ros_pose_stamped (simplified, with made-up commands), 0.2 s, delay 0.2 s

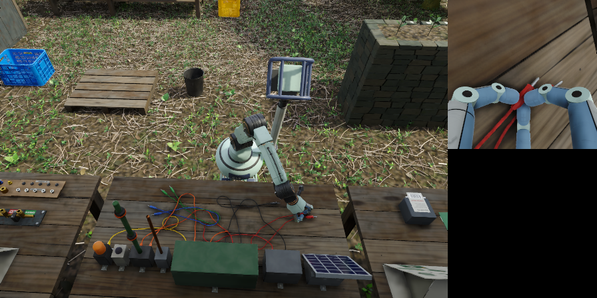R 470 321 5, -1 51 -86, 85 45 26, 10, tips 0 -14 132, 10 6 129, -11 8 132. Base. Camera 1265 -62 1359, -67 -2 -74, -3 100 0
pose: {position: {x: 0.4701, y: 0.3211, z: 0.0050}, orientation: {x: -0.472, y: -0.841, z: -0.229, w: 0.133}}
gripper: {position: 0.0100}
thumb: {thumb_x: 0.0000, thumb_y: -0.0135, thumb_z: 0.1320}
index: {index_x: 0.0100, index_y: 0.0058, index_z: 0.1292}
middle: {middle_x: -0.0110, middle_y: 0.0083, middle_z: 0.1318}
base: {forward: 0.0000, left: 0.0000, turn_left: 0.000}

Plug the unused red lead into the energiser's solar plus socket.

pose: {position: {x: 0.4703, y: 0.3220, z: 0.0226}, orientation: {x: -0.469, y: -0.842, z: -0.230, w: 0.133}}
gripper: {position: 0.0000}
thumb: {thumb_x: 0.0000, thumb_y: -0.0082, thumb_z: 0.1293}
index: {index_x: 0.0052, index_y: 0.0023, index_z: 0.1280}
middle: {middle_x: -0.0044, middle_y: 0.0026, middle_z: 0.1275}
base: {forward: 0.0001, left: 0.0000, turn_left: 0.000}
